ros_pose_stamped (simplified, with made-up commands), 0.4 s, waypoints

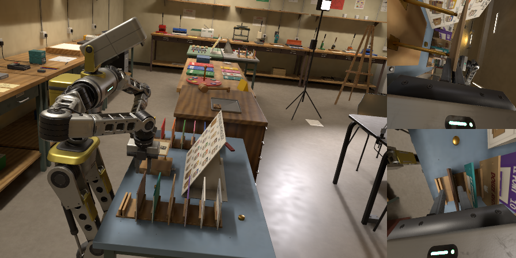R 324 -293 154, -1 18 -98, 100 2 0, 30. L 283 32 126, 54 -84 0, 0 0 100, 4. Base. Camera 511 -1387 742, -1 94 -35, 99 5 10
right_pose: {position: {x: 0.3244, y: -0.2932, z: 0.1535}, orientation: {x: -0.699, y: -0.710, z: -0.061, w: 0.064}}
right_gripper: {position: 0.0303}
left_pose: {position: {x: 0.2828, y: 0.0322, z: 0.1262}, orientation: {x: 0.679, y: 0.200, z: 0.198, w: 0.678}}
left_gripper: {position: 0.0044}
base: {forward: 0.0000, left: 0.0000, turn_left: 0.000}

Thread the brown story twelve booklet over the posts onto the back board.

right_pose: {position: {x: 0.3243, y: -0.2932, z: 0.1424}, orientation: {x: -0.699, y: -0.709, z: -0.061, w: 0.065}}
left_pose: {position: {x: 0.2835, y: 0.0326, z: 0.1233}, orientation: {x: 0.678, y: 0.201, z: 0.200, w: 0.678}}
left_gripper: {position: 0.0000}
